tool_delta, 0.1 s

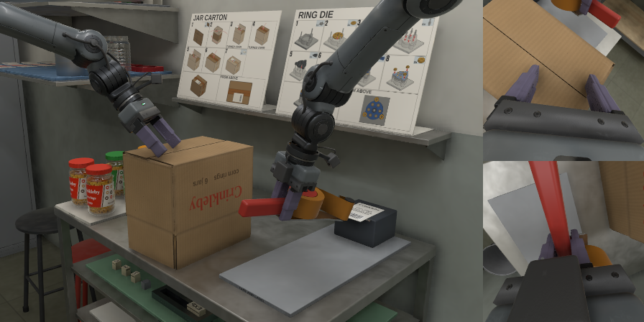R 89 371 961, -28 96 10, -57 -24 79, 26. L -174 256 1082, 66 74 -15, -23 1 -97, 80. Base. Camera 525, 0 26 97, 100 -1 0

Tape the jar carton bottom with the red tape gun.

R505522472485507507474 L496502503500499500499 B500500500
